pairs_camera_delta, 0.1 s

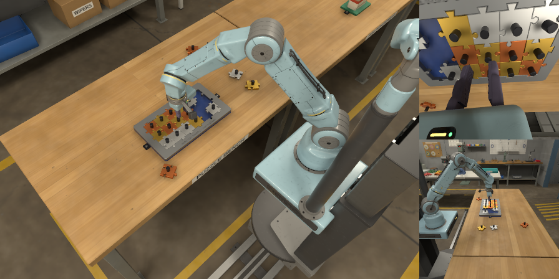R -113 -97 1227, 0 54 84, -64 64 -42, 26. Base. Camera 1060, 1 -55 -84

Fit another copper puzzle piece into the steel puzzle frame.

position x=-11 y=+43 z=-28 rotation rx=+0.0 ry=-2.2 rz=-3.3 | base forward=+0 left=+0 turn_left=+0.0
